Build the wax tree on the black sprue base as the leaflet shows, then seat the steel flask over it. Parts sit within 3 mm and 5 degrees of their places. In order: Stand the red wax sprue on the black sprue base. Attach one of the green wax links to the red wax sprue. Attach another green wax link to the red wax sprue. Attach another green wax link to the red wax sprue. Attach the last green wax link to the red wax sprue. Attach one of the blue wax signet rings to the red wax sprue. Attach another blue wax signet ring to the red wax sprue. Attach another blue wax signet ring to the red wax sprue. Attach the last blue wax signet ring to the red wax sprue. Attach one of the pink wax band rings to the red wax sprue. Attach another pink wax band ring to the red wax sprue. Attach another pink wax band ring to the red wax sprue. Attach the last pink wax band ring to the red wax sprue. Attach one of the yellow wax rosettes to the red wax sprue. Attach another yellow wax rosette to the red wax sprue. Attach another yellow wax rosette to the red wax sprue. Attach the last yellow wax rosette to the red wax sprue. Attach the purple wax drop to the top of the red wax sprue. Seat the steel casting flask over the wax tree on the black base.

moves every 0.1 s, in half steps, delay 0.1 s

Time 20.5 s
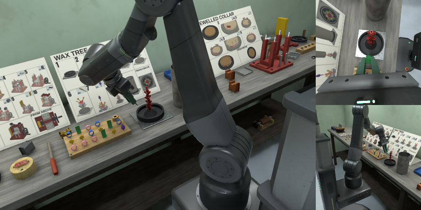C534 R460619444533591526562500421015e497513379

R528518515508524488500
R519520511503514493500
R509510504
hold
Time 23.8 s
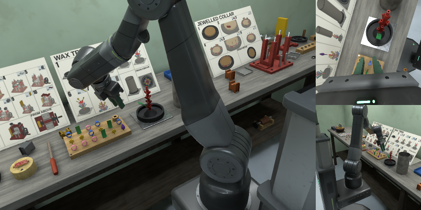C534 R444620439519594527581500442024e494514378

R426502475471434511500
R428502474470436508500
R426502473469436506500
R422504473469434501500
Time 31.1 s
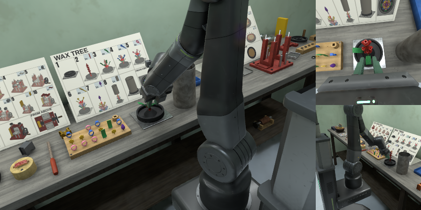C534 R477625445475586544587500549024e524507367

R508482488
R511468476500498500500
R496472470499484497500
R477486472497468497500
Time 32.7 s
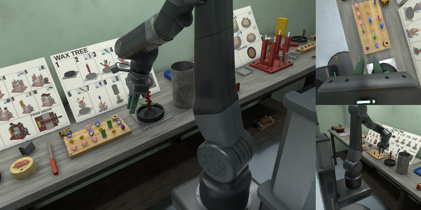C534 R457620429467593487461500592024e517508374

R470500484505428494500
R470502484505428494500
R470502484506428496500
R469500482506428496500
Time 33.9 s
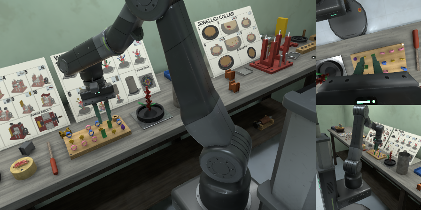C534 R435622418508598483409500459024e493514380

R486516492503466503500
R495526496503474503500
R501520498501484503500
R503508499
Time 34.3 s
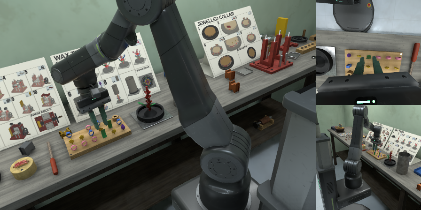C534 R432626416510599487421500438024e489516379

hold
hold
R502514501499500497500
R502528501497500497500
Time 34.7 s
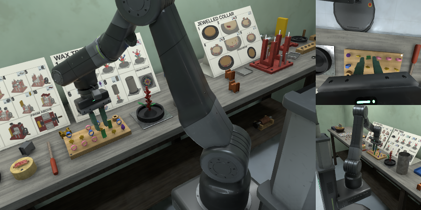C534 R432627416510599487422500437024e488516379

R500532500
R503524499
R503514499
R502504501500500500476
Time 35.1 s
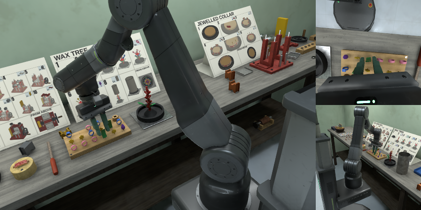C534 R432633417512598486422500437024e484518381

hold
hold
hold
hold
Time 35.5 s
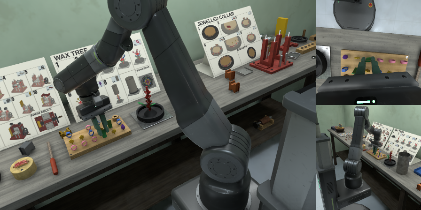C534 R432633417512598485422500437015e484519382

hold
R503494499
R503480499
R503466499500502500500
R510464507503512503500
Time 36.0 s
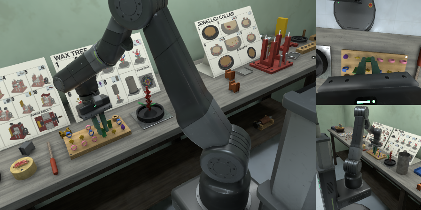C534 R432632417512598485422500437015e484518381

R519472515505526504500
R527478523509544504500
R531484527511558505500
R533488528514564504500
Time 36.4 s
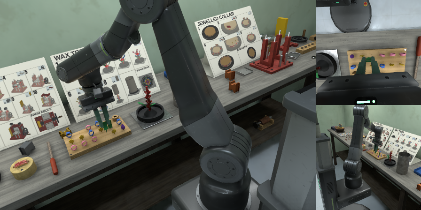C534 R435626420507599487412500453015e491515380

R530490527514566502500
R526492525515566500500
R524492524515566500500
R523492526516568498500
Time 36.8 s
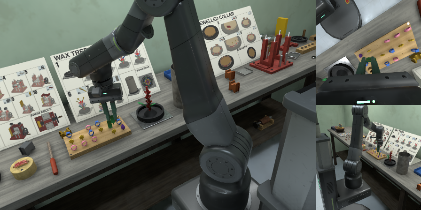C534 R441624426501600496400501500015e498512378

R522492525515568496500
R520492524514568493500
R519494526512568492500
R518496528510568492500
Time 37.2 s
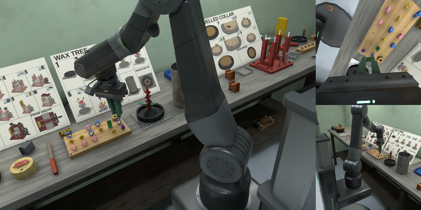C534 R445622431504600506412500548015e501511377

R518496528511568490500
R515494529510568487500
R517494530508566486500
R518496532506566487500
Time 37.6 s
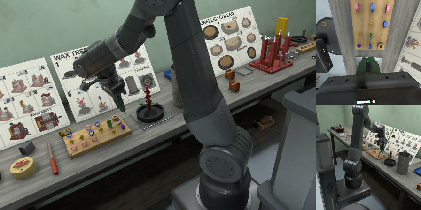C534 R449621437515598509447500585015e497513380

R520494533504568486500
R522494534502568486500
R524496535502568486500
R525496538500568485500
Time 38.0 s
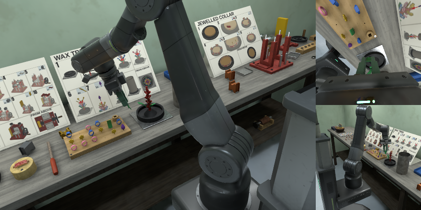C534 R453620444528596501494501600015e492516387

R527496538498568486500
R530496540495566487500
R534494542492566488500
R537494543492566488500
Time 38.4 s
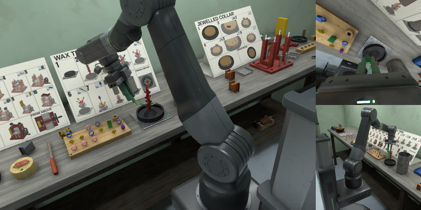C534 R458620453534593484543500590015e488522398

R539496540492562490500
R536500532493552492500
R530504520494540495500
R523514504495530496500
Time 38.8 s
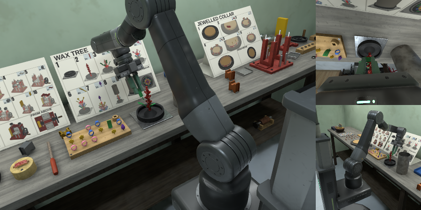C534 R465619461529588464578500563015e489527410

R516518490496520498500
R509512489498510499500
hold
R501500498
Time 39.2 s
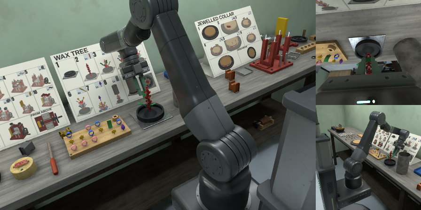C534 R469622461524587457587500549015e490528413

R500500500500500500500
R501500498
R502502496499502502500
R503504493498502504500
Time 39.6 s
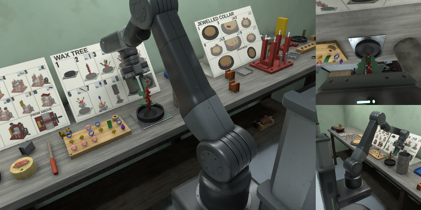C534 R469622461524587456587500549015e490528413

R505504494
R505506494
R503506493
R503506493
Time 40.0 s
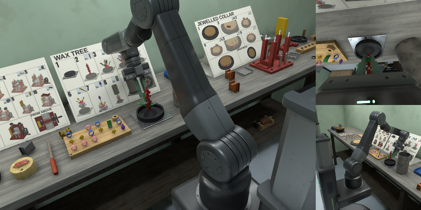C534 R470624460523587455588502548015e491527413

R503506493
R502506495
R502502496
hold
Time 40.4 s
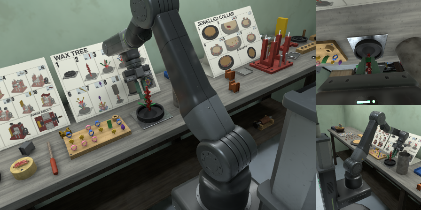C534 R470625459523587455588502548015e491527413

hold
R503498499500500500510
R503500499500500500509
hold
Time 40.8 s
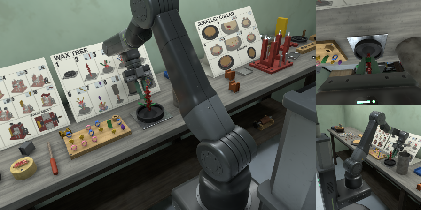C534 R470625459523587455588502548015e491527413

hold
hold
R501498498
R498488505
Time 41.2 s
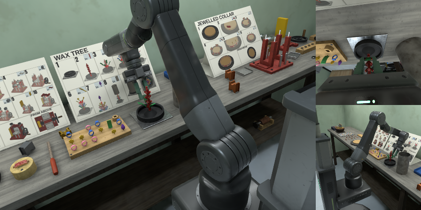C534 R470625459523587455588502548024e491527413

R490472517
R484470515504494502500
R478478499506480505500
R472488483512464508500
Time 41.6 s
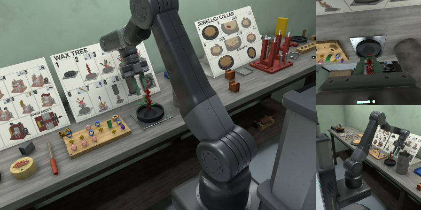C534 R467621461523587458586502551024e491527413

R469496473517448512500
R470498469517438516500
R474498471515436520500
R474500475514436522500
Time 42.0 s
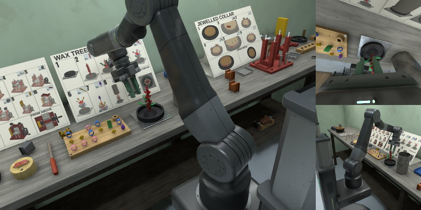C534 R461620456527594478559502580024e490522402

R476500476512434523500
R478498475509434524500
R478498475506436525500
R478498477502436525500
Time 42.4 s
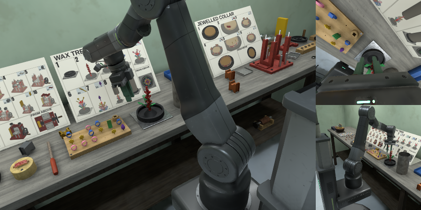C534 R456620451517598496515501599024e494517391

R479500478499434526500
R479500478495434526500
R479500478493434525500
R479500478489434524500
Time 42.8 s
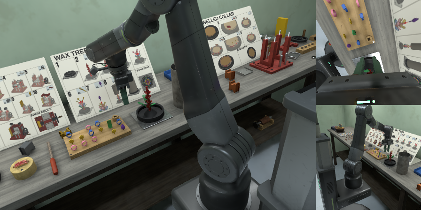C534 R451620446499600498466501594024e500513386

R479500478487436523500
R479500478486436520500
R479500478483434519500
R478500477479434517500
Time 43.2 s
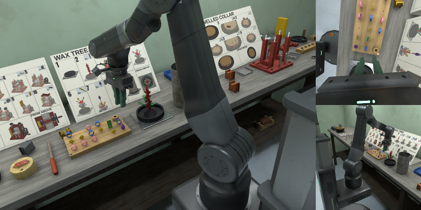C534 R446621441488598485426501568024e501513386

R478500477478434514500
R478500475477434512500
R477502474476434509500
R475504473476436505500
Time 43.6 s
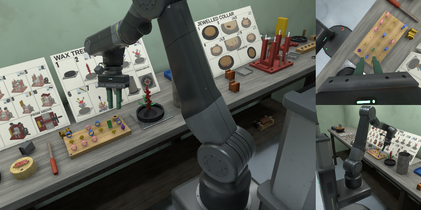C534 R441621436491593464403500525024e495517393

R475504473475440502500
R478506475478448499500
R485510480483458499500
R492516488487468499500
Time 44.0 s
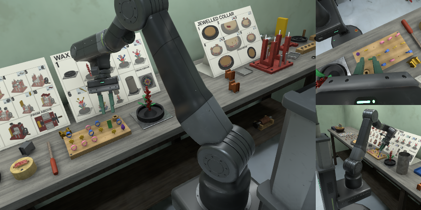C534 R436622431509585449401500483024e484524399

R498522495492476499500
R503520499495484498500
R503510499
hold
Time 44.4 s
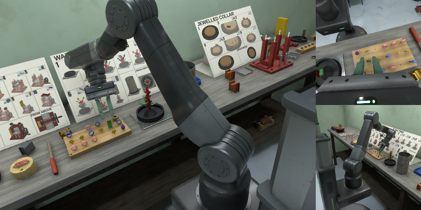C534 R435626430519582446405500468024e477529402

hold
hold
R502514501499500502500
R502528501
R502530501
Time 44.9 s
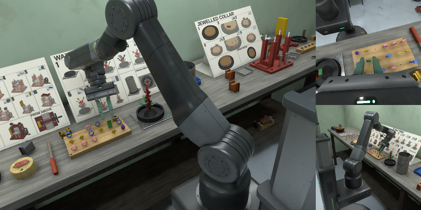C534 R435628430518582446405500468024e476530403

R503524499
R503514499
R503504499500500500476
hold
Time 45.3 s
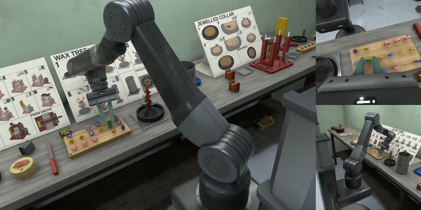C534 R435633430518582445405499467024e474532404

hold
hold
R503496499
R503480499
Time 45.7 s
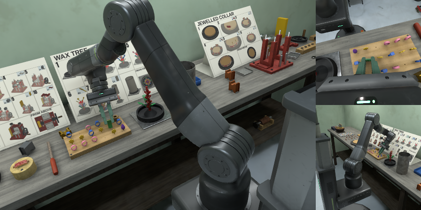C534 R435633430518582445405499467015e474532404

R500462500502504501500
R501450498504518502500
R503444499505534502500
R503442497508550501500
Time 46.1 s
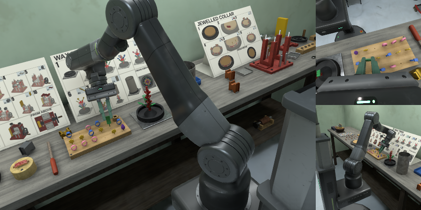C534 R435627430515583446404499473015e478529402

R503442497509558500500
R507448499509560500500
R512454503509560500500
R519458506510564498500
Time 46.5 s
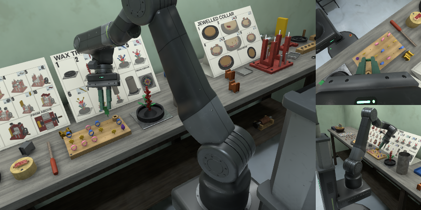C534 R435615430493586450401500513015e490520396

R525460509511566496500
R528464511509568495500
R530470511510568493500
R531474514509570491500
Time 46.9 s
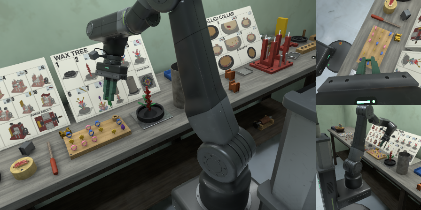C534 R440607432474590464418499558015e504512386

R531476514507570490500
R530478516507570490500
R532480517505570489500
R531482518502570490500
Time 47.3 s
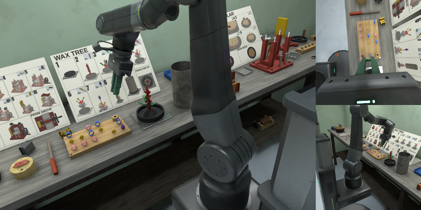C534 R446602436467593485458500591015e515508375

R533484519502570490500
R532486521501570487500
R534486522499570488500
R536488523496570489500
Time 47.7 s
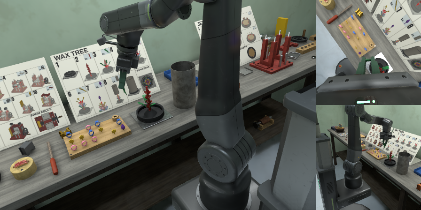C534 R453598440471596503508500600015e521507369

R538490524496570489500
R538492524496570489500
R539492524493570490500
R541494525493570492500
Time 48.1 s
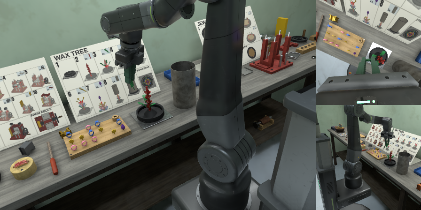C534 R461596445483598512557500582015e522507368

R545498527493570492500
R545502527490568493500
R543504526489566495500
R542510523491562496500
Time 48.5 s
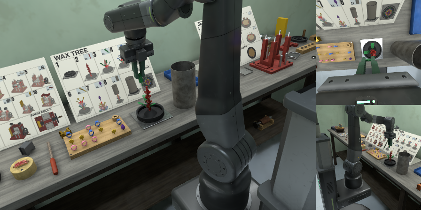C534 R470596451494599512590500544015e521507371

R538514522492558499500
R533518519492556499500
R531524518492556499500
R529532518491558500500
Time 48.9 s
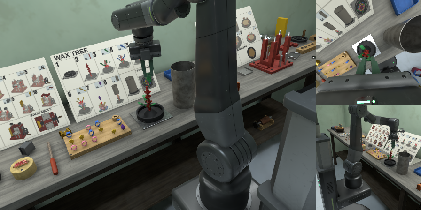C534 R478599456500600506600500501015e518508375

R528538517492562503500
R526544516491566505500
R523548513491568505500
R519546506493562506500
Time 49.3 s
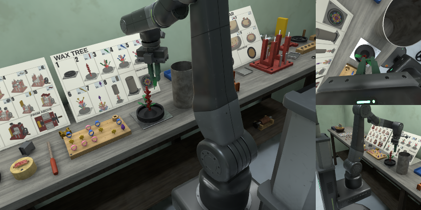C534 R484607459499600499590500456015e516509382

R511542500495554506500
R499538493496546505500
R491536487496542505500
R486532483498534505500
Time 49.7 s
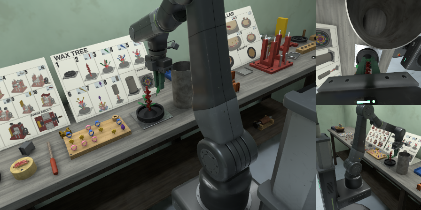C534 R486616460494600495564500423015e514511387

R484526482498524504500
R490514489499512502500
R495506496
R500500500
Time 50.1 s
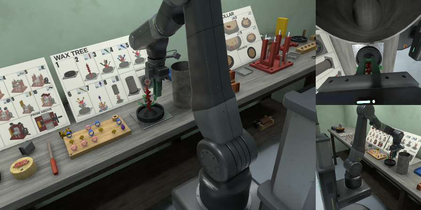C534 R483622457491599495549500413015e513511388

hold
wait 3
R499498497
hold
hold
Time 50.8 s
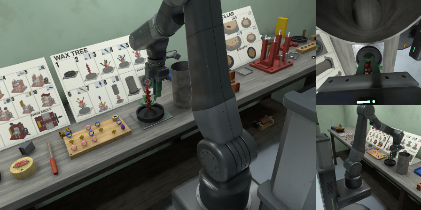C534 R483622457491599495549500413015e513511388

R500500500
hold
R500500500501502498500
R501502498502502495500
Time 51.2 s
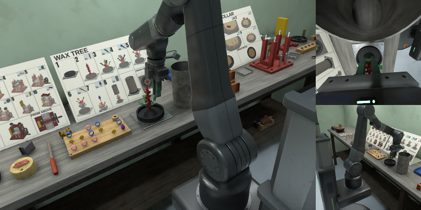C534 R482622457491599495549500413015e513511388

R499506497505502494500
R495506496
R495506496501500498500
R495508496
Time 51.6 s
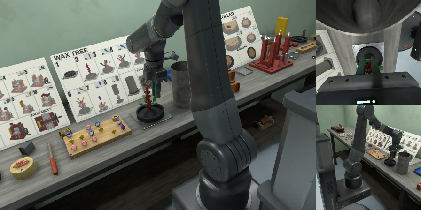C534 R482623457494600497548501412015e512511388

R494510495
R494514493
R494514493
hold
